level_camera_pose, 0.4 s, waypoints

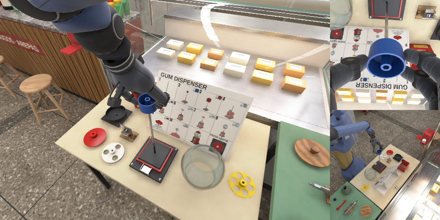R -60 344 357, 18 92 34, -88 -1 47, 50, tips 0 -36 176, 15 37 178, -15 35 178. Base. Camera 709, -2 74 68, 100 2 0
R485586339518592534412499547050t500500500i500500500m500500500 B500500500

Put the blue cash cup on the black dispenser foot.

R485626340517592534412499547035t500511497i500491498m500491498
